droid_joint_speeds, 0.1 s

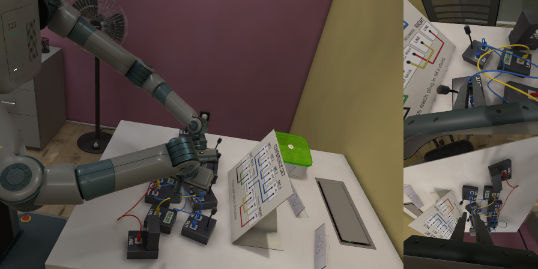R joints 55 38 -46 78 -95 79 132, 730 -220 286, 16 56 -81, -96 27 0, 24. L joints 56 16 -75 51 86 -45 -45, 765 33 71, 23 -53 -82, -92 -40 0, 11. Torso joints 818. Base. Camera 727 -1021 949, 0 86 -51, 98 9 15

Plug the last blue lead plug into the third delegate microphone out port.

[0.00, 0.00, 0.00, 0.00, 0.00, 0.00, 0.00, 0.81, 0.00, 0.00, 0.00, 0.00, 0.00, 0.00, 0.00, 1.00, 0.000, 0.000, 0.000, 0.00]
